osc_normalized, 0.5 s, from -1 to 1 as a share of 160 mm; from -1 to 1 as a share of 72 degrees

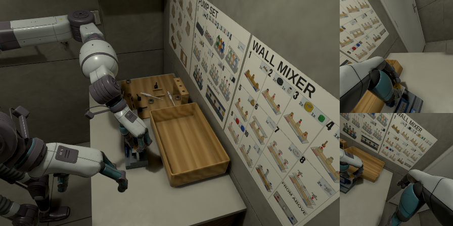R 613 -354 1211, 1 0 -100, 100 0 1, 119, tips 21 -14 152, 30 130 154, 6 130 154. L 705 -98 1029, -1 1 -100, -85 52 1, 18, tips 22 -40 153, 33 -78 154, 9 -78 155. Camera 765 -637 1711, 10 72 -69, 99 -11 2

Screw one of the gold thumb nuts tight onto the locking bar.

[0.002, 0.002, 0.000, 0.000, 0.000, 0.000, -1.00, 0.000, 0.000, 0.000, 0.000, 0.000, 0.000, 0.000, 0.000, 0.000, -0.001, 0.002, -0.002, 0.001, -0.002, 0.074, 0.68, 0.005, 0.071, 0.016, 0.006, -0.037, 0.009, 0.001, -0.038, 0.012]
